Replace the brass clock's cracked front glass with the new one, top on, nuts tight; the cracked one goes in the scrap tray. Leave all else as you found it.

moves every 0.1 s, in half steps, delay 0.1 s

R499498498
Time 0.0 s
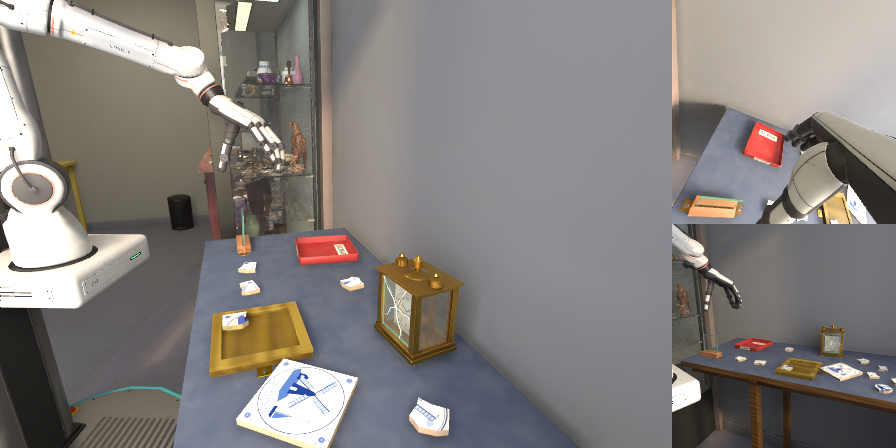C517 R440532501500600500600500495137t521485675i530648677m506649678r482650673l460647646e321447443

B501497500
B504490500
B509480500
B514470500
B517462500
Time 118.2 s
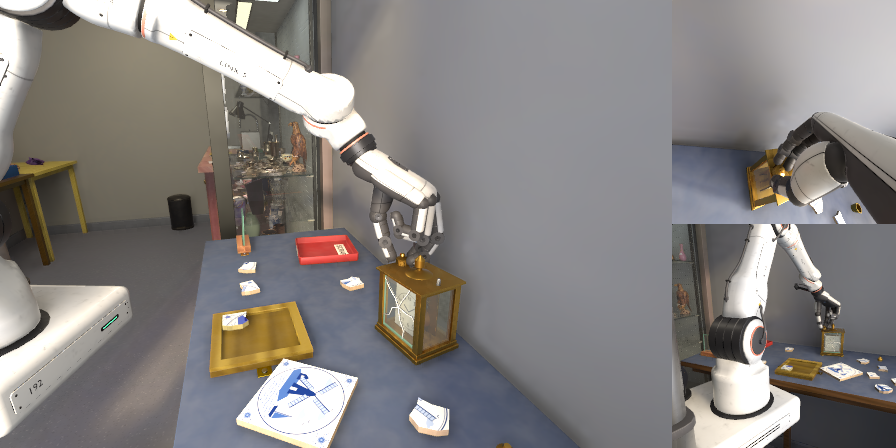C517 R530559400500600500597500477016t522547677i533584678m509585679r486557594l470555585e403458379

R497498499500496500500t500503499i500499499m500499499
R497500497501486502500t500507498i500498499m500497498r500500498l500500498
R497498497501474502500t501511497i499497498m499495498r500500496l501500496
R497498497502466499500t500509498m500495498r500500496
R497498499502462499500t500509498i499495498r500500496l501501496
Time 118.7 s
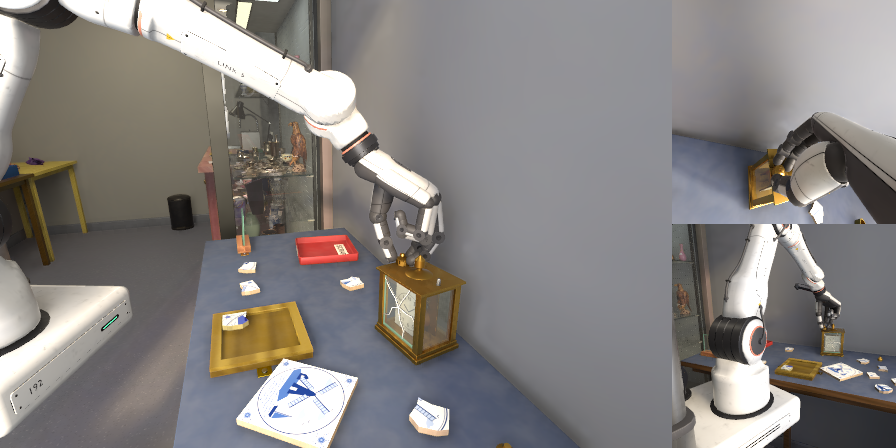C517 R530559400499600499600501491014t522549676i534583678m509584678r486557591l470556582e403457378

R497498499502460499500t500508498m500495498r500500496l501501496
R497498499502460499500r500500496
R499498496502462499500r500501496l500501497
R499498498502462499500r500501496l500501497
R499498498502458499500
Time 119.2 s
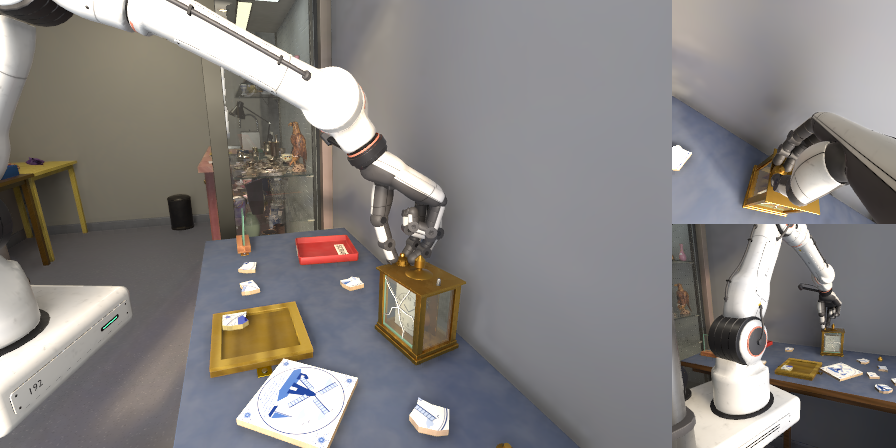C517 R530559399500600499596501528013t522549676i534583678m509584678r486557585l470557577e404457374

R499498498503456501500r499501496l500501497
R499498498503454501500
R499498498504448499500
R497498499504442499500t499509498r500502499l500501498
R499498496503438501500
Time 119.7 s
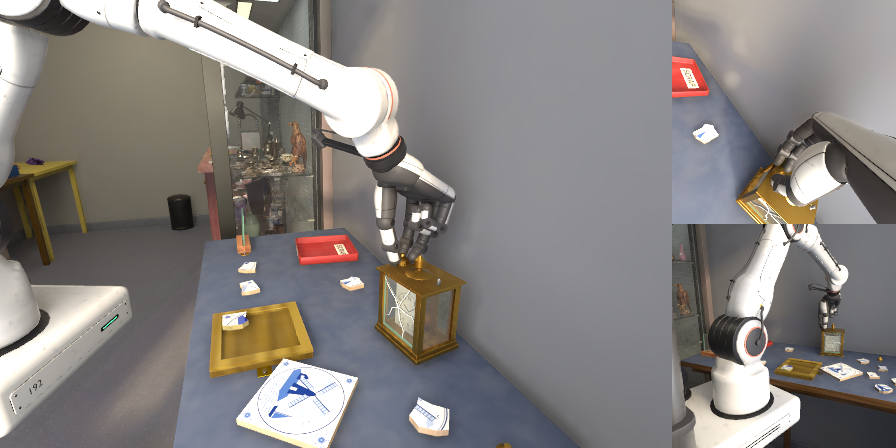C517 R530559399501600499570500571013t522548676i534582677m509583677r486558580l469559573e412462370

R499498498503436501500
R499498496503440501500m500497499r499502499
R499498498501446502500
R499500498501456502500
R499500498501466502500
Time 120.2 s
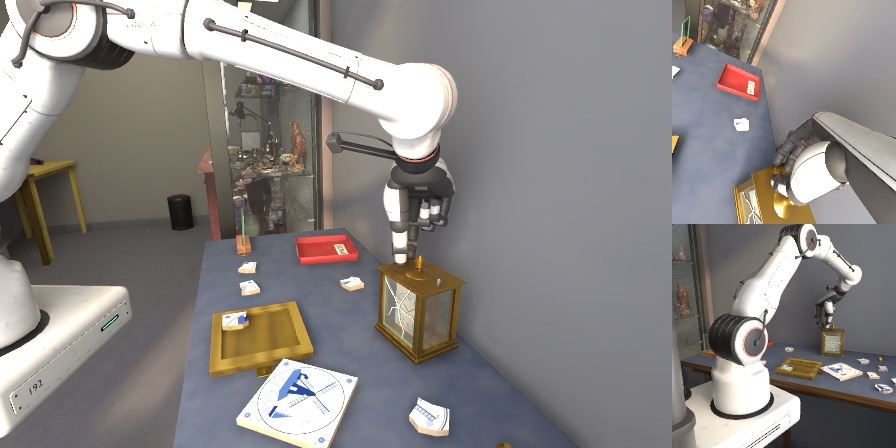C517 R531559399501600500524500597013t522549677i534582677m509583678r485561579l469559572e426474367

R497500497501480502500
hold
hold
Rt498507498i499498500m500498499
Rt498506498l500500501
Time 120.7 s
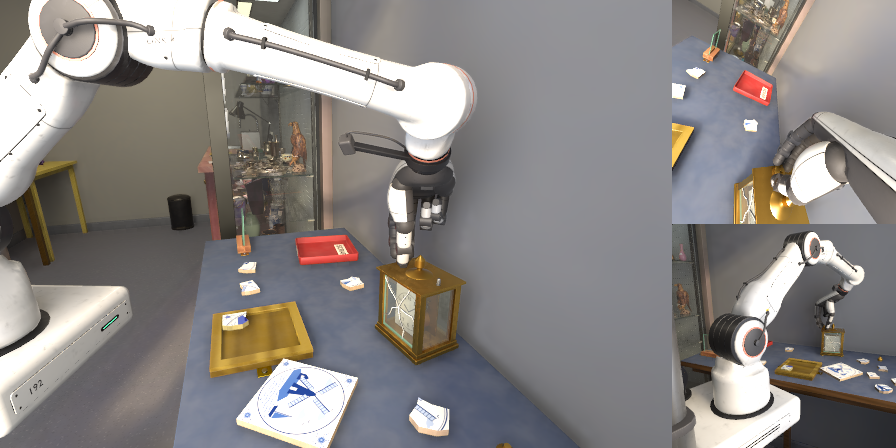C517 R530559399500600500515500599013t522549677i534582677m509583678r485561579l469559572e429477367

Rt499504499i500499500m500498500
R499498498t500501500m500499500l501500500
R499498498500506500500t501499500i500500499m500500499l501500500
R497498499500516500500t501499500i500501499m500501499
R497496499500526500500t500498500i500502500m500502500
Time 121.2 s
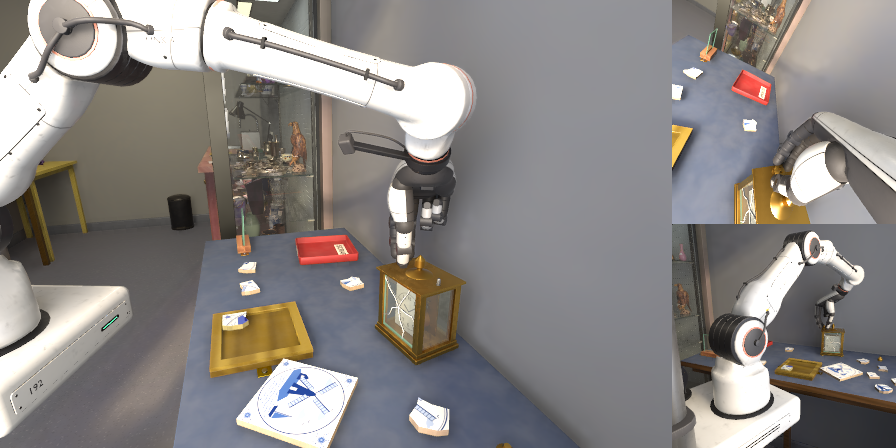C517 R531559399500600500519500598015t522548677i534583678m509584678r485561579l469559572e428477367

R497496499500536500500t500497500i500503500m500502500
R497496499500546500500t500495500i500505500m500505500r500499502l500499502
R496496499499554498500t500497500i500505500m500504500r500500505l500500505
R496496501499558498500i500503501r500499506l501498505
R496496501499560498500r501495507l502497508
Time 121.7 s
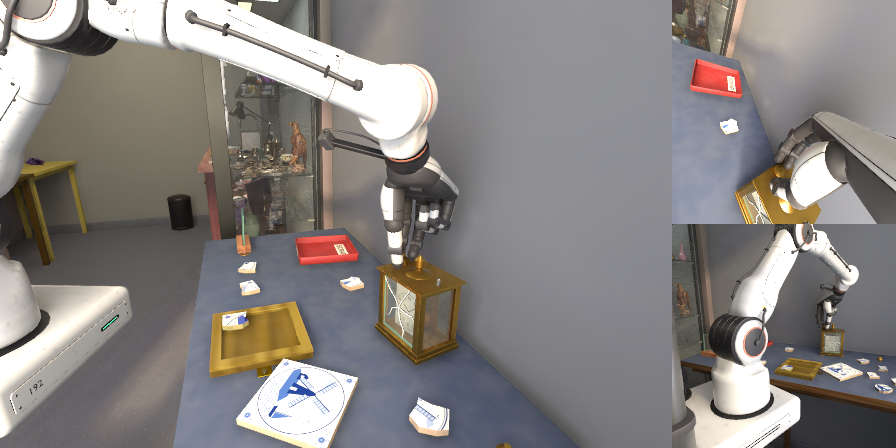C517 R530559399499600501561500579026t522543677i534590678m509590678r485561584l468559576e416465369

R498496501497558497500r501496506
R498496501497554497500r500499506l500500504
R496496501499550498500r500501505l500500503
R496498499499548498500r500500503
R498498501497542499500r500500502
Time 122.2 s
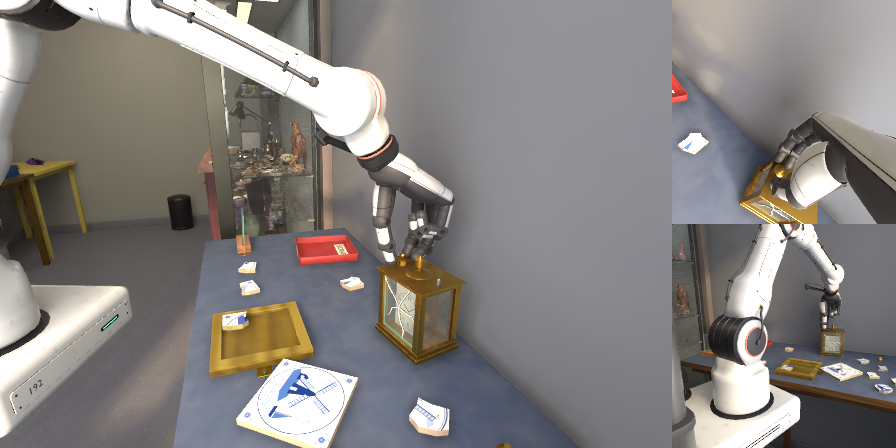C517 R530559399499600501592500539026t522543677i534590678m509590678r486557593l469556584e406458372

R498496501497540499500l501500501
R498496501497540499500
R496498501497540499500
R498498501497540499500
R498496501497540499500
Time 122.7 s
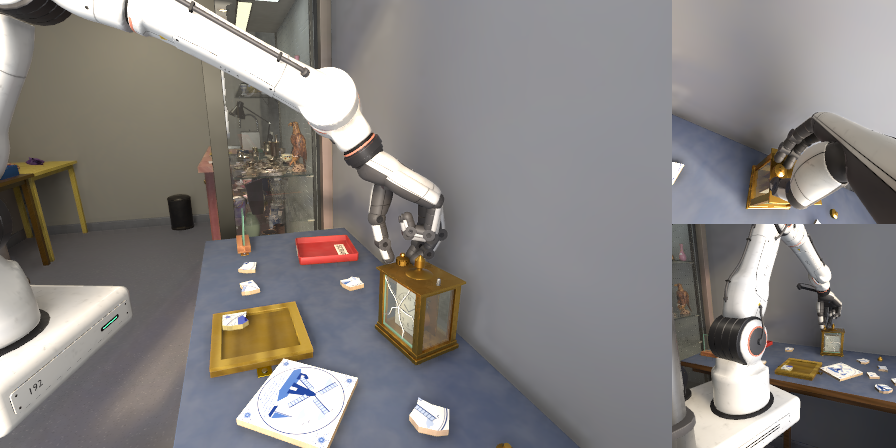C517 R530559400500600501600500502026t522543677i534590678m509590678r486557594l470556584e403457376

R500498500497540499500
R500498500497534499500
R499498498496526501500
R497498499498514501500
hold
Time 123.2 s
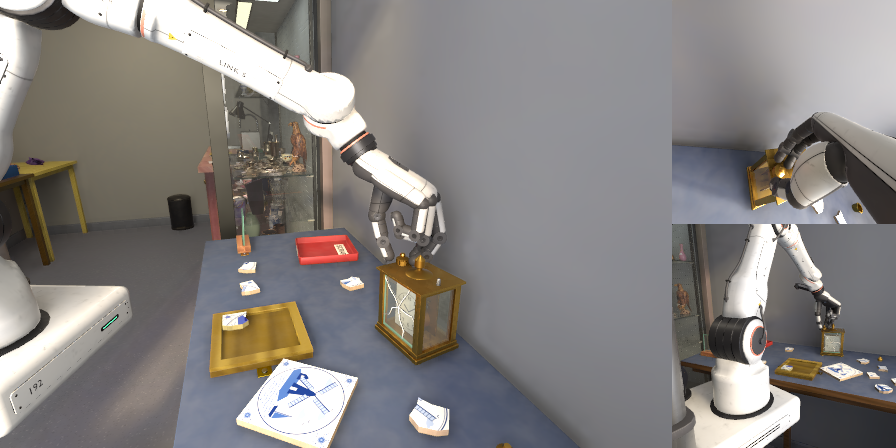C517 R530559400500600501597500475026t522543677i534590678m509590678r486557594l470556584e403458379

hold
Rt500502500i500499500
Rt500506500i500494500m500495500
R497498499500498500500
Rt500506500i500494500m500495500
R497498499500498500500t500501500i500494500m500495500
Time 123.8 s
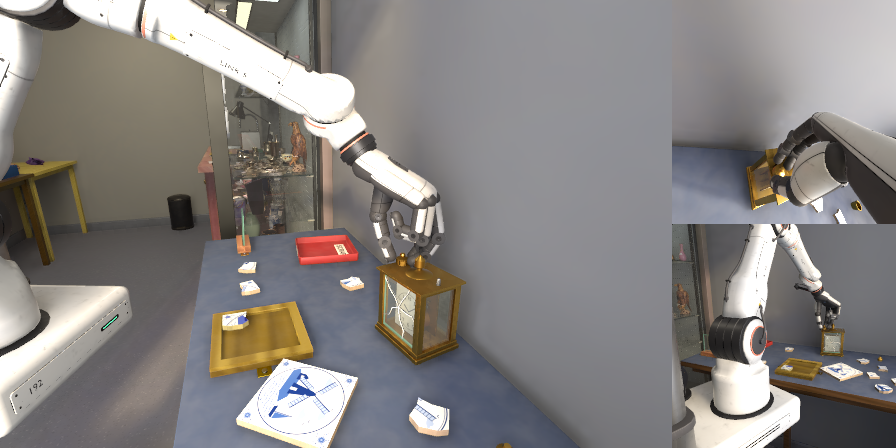C517 R530559400500600501597500475017t522547677i534585678m509586678r486557594l470556584e403458379

Rt500504499i499497499m500499499
R497498497500496500500t500508497i499496498m500497498r500500497l500500497
R497498497500486500500t501511496i499496497m500496497r500500496l501500496
R497498499500474500500i499495498m500496498r500500496
R499498498500466500500i499494498m500495498r500500496l501501496
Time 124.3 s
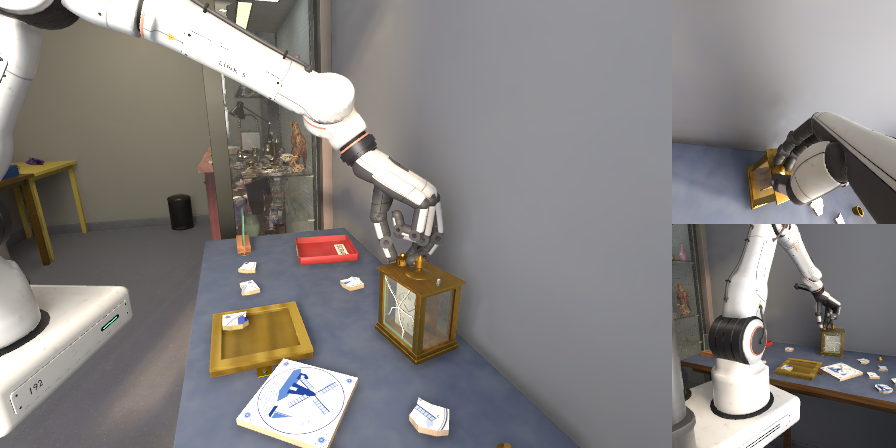C517 R530559400500600500598500481014t522549676i534584678m509585677r486557591l470556582e403457378

R499496498502462499500t500509498r500500496
R499496496502460499500m500496499r500500496l501501497
R497498497502460499500r500501496l500501497
R497498499502462499500
R499498498502460499500r499501496l500501497
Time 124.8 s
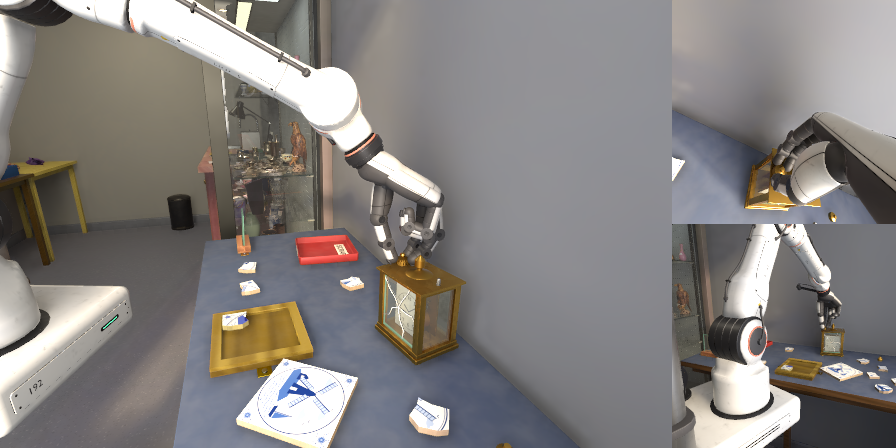C517 R530559400500600499598501520013t522550676i534583678m509585678r486558585l470558576e404457374

R499498496503460501500
R499498498503456501500r499501497l500501497
R499498498502452499500
R499498498504450499500r500502498
R499498498504444501500
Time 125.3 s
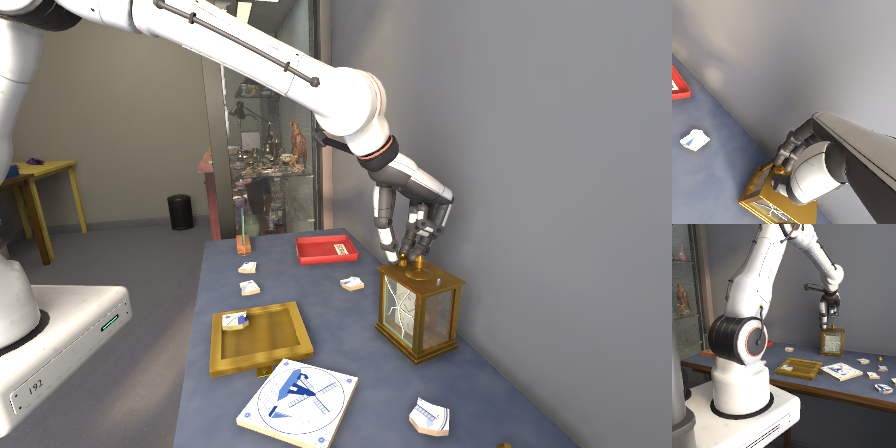C517 R530559399500600499584501554013t522549677i534583678m509584678r486558581l469559573e408460371

R499498498503438501500
R499498498503434501500t500510497r499502499
R499498498503438501500
R499498498501446502500
R497498499501456502500
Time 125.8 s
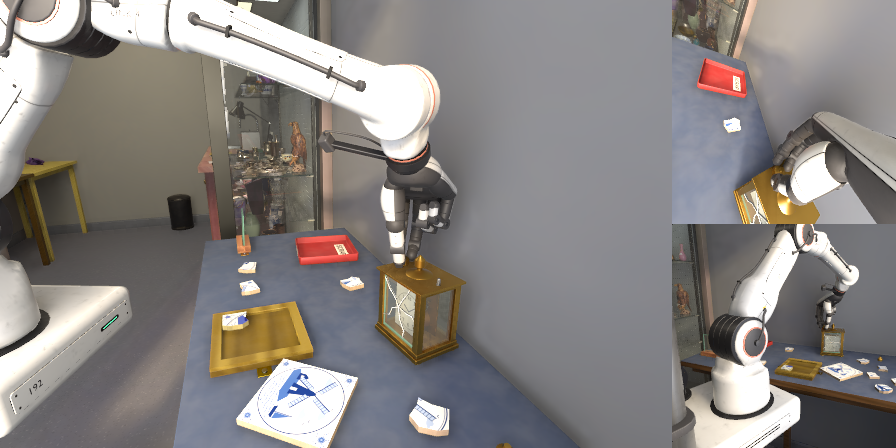C517 R531559399501600500542500591013t522549677i534583678m509584678r485561580l469559572e421469368

R497498499501468502500
R497498499501482502500
hold
R497498499501498502500
hold
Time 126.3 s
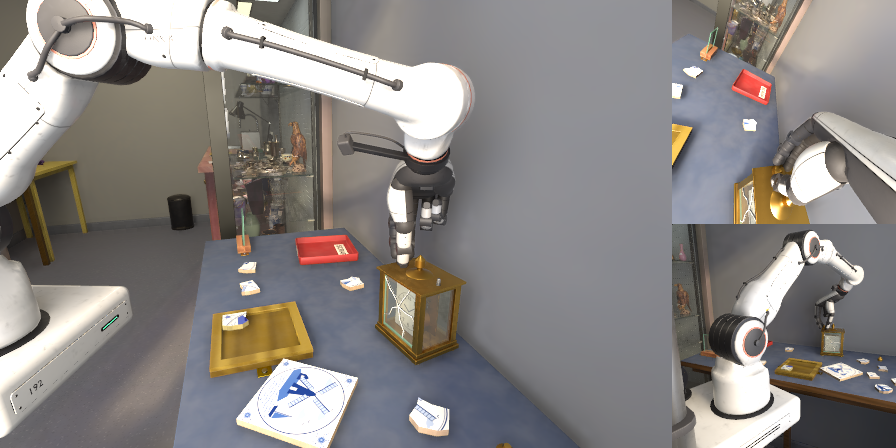C517 R531559399501600500517500599013t522549677i534583678m509584678r485561579l469559572e428476367

hold
Ri499496499
R497496499500504500500t500504499i499498500m500498500
R497496499500516500500t500499500i500501500m500501500
R497496499500528500500
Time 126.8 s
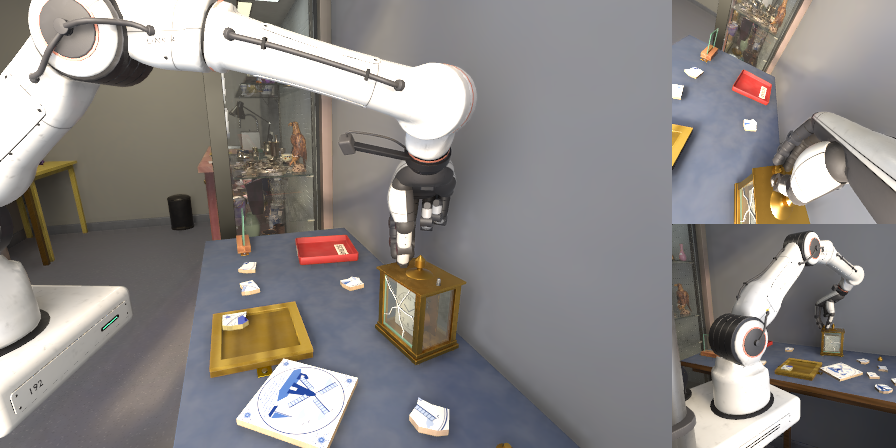C517 R531559399500600500518500598014t522549677i534583678m509584678r485561579l469559572e428476367

R497496499500540500500t500498500i500502500m500502500
R497496499500552500500t500498500i500502500m500502500
R496496499499560498500t501496500i500504500m500504500
R496498499499564498500t500496500i500504500r500498506l501498505
R496498501499564498500r500498505l500498504
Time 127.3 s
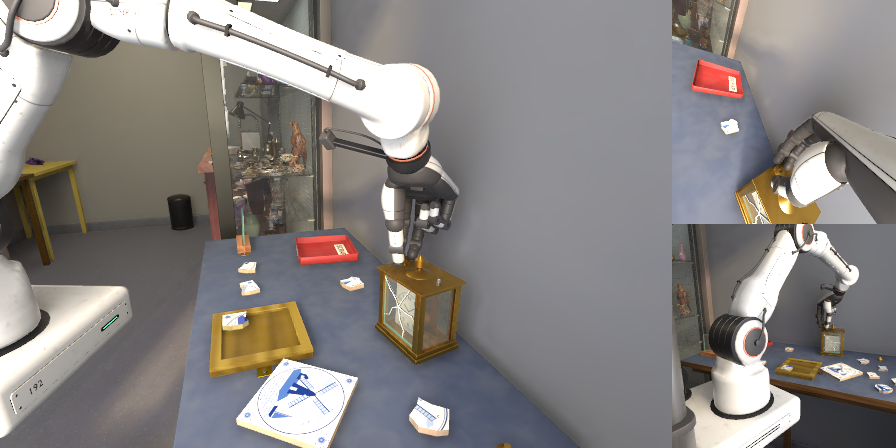C517 R531559399499600500556500583020t522546677i534586678m509588678r485561579l469559572e418466368

R498498501497560497500r501497509l500497508
R497496499497554497500i500501500r500500506l501499506
R496496501497548499500r500500505l501500504
R496498501497544499500r500500503l501500502
R498498501497542499500r500500503l500500502
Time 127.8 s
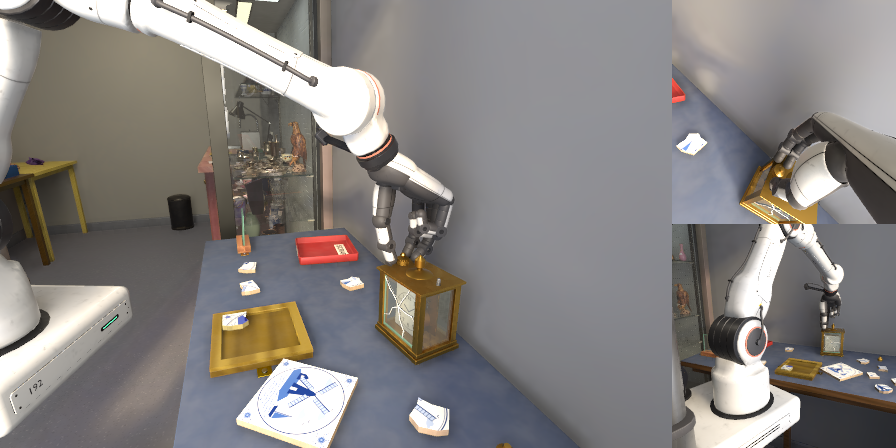C517 R530559400499600501592501538026t522543677i534590678m509590678r486559590l469556582e405458373

R498498501497540499500r500500502
R497496499497538499500r500499502l501500502
R498498501497538499500
R500498500497542499500r500499501
R498500501497542499500
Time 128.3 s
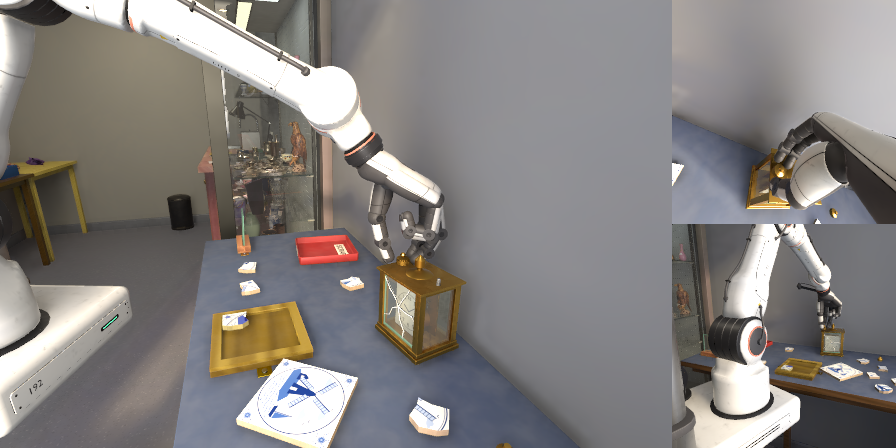C517 R530559400499600502600501501026t522543677i534590678m509590678r486557593l470556584e403457376

R497498499496536499500
R499498498496528499500
R499498498497518499500
hold
hold
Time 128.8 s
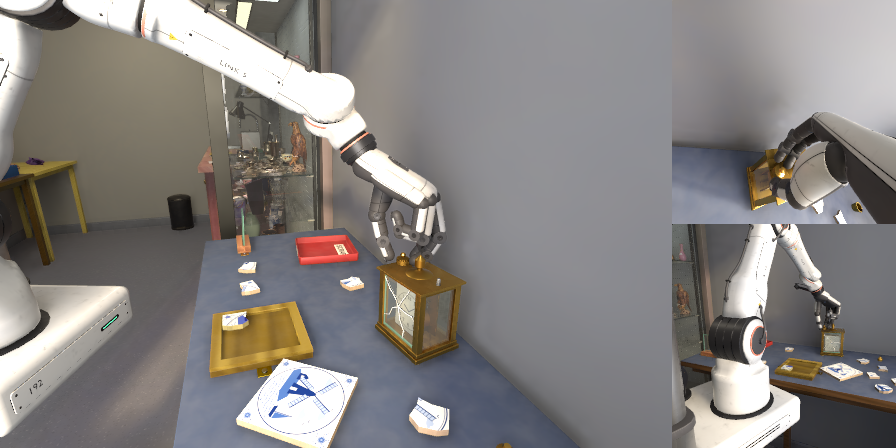C517 R530559400500600501597500474026t522543677i534590678m509590678r486557593l470556584e403458379

hold
hold
R497498499500498500500t500503500i500497500m500497500
Rt500505500i500495500m500495500
Rt500505500i500495500m500495500
R497498499500498500500t500505500i499494500m500495500
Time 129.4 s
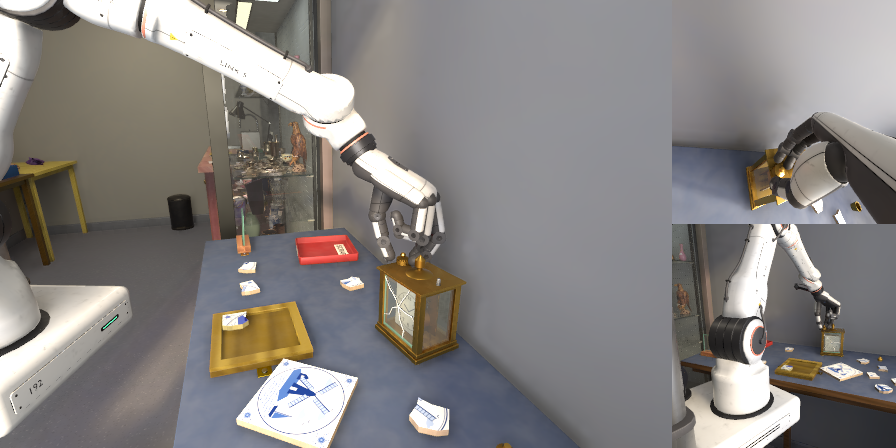C517 R530559400500600500597500475019t522546677i534586678m509586678r486557593l470556584e403458379

Rt500505500i499494500m500498500
R497498499501496502500t500502499i499499499
R497500499501486502500t500505498i499498498m500497498r500500499l500500499
R497500497500474500500t500508497i499496498m499495497r500500496l500500496
R497498497502466499500t500510497i499495498l501500496
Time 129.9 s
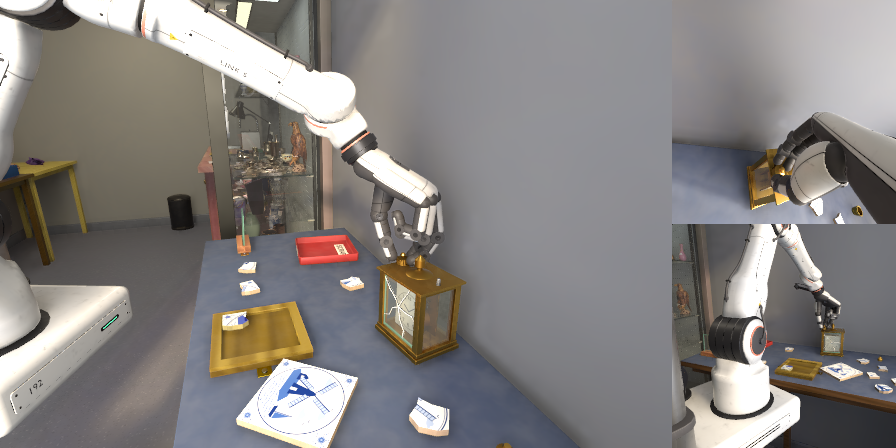C517 R530559400499600500599501484015t522548676i533584678m509585678r486557593l470556584e403457378

R497498499502462499500r500500496l501501496
R499498496502460499500t500508498r500500496l501501496
R499498496502460499500r500500496
R499498496502460499500r500501496l500501497
R497498499502462499500r500501496l500501497
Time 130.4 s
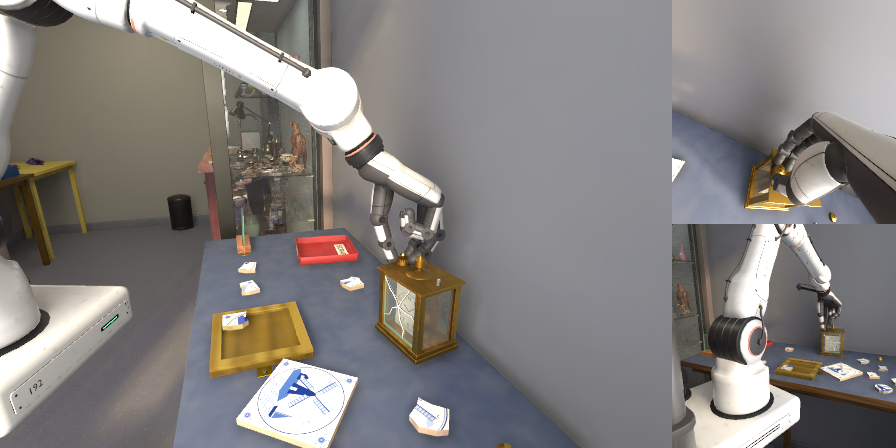C517 R530559400499600499599501516014t522549676i533584678m508584677r486557587l470557578e404457375

R499498498502460499500
R499498498503456501500r499501496l500501497
R499496498503454501500
R499498498504448499500
R499496498504444499500t499508498r500502498l500501499
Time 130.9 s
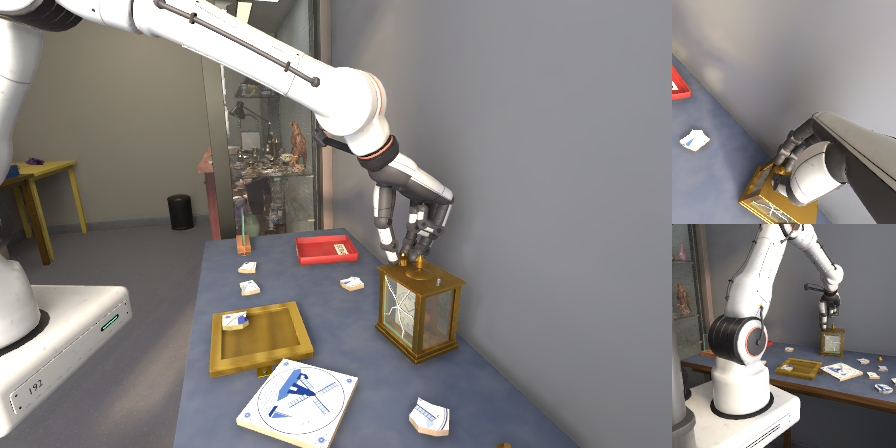C517 R530559399500600499582501558014t522549676i533584677m508584677r486558581l469559573e410461371

R499498496503438501500
R499498498503434501500
R499498498503440501500
R499498498503446501500
R499498498501456502500
